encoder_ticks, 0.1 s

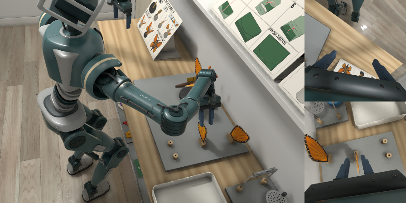R joints 111 79 -113 105 -108 107 132, 370 -515 147, -17 -45 -88, -94 34 1, 34. L joints 123 48 -99 113 -63 96 -115, 380 182 280, 0 0 -100, 0 100 0, 110. Torso joints 351. Base. Camera -310 -868 1003, 47 50 -73, 79 -61 10
3314,2946,757,3243,825,3264,3555,34,3451,2589,926,3335,1327,3141,744,110,351,0,0,2048

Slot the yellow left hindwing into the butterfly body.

3300,2943,753,3242,823,3247,3563,34,3451,2589,926,3335,1327,3141,744,110,351,0,0,2048
